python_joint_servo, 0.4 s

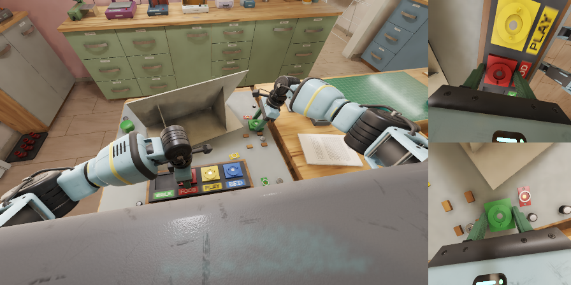R joints 75 36 -73 55 -89 71 -69, 583 -286 43, 5 34 -94, 99 -13 0, 54. L joints 63 21 -76 106 -125 97 -11, 363 47 49, 0 -1 -100, -100 -2 0, 63. Torso joints 503. Base. Head -9 54. Camera 105 -11 598, 58 -9 -81, -16 -99 0
right.servo_j([1.307, 0.620, -1.273, 0.957, -1.552, 1.235, -1.213])
right.gripper.move(0.054)
left.servo_j([1.099, 0.363, -1.327, 1.845, -2.176, 1.699, -0.190])
left.gripper.move(0.063)
torso.move(0.503)
base.move(0.000, 0.000, 0.000)
head.move(-0.157, 0.944)

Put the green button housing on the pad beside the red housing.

right.servo_j([1.330, 0.768, -1.270, 1.280, -1.568, 1.273, -1.017])
right.gripper.move(0.044)
left.servo_j([1.195, 0.437, -1.301, 1.968, -2.052, 1.757, -0.016])
left.gripper.move(0.054)
